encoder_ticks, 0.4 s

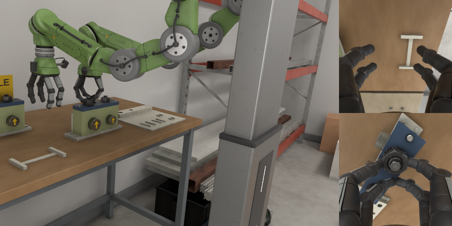R joints -38 36 10 61 127 137 131, 520 133 141, 1 -2 -100, 82 57 0, 33, tips 17 -24 147, 18 25 147, -18 6 141, -18 -5 141. L joints 21 -4 56 63 115 154 94, 487 352 164, -1 0 -100, -100 -1 1, 70, tips 18 43 146, 18 -43 146, -18 -43 146, -18 43 147. Torso joints 836. Base. Camera -428 957 426, 54 -80 -25, -81 -58 9
1620,2461,2158,2748,3495,3603,3537,33,17,-24,147,18,25,147,-18,6,141,-18,-5,141,2284,1999,2687,2766,3351,3802,3123,70,18,43,146,18,-43,146,-18,-43,146,-18,43,147,836,0,0,2048

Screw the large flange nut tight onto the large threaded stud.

1621,2462,2150,2757,3486,3616,3652,18,19,2,136,17,-11,131,-18,-9,133,-18,10,134,2284,2000,2686,2766,3352,3802,3124,70,18,43,146,18,-43,146,-18,-43,146,-18,44,147,836,0,0,2048
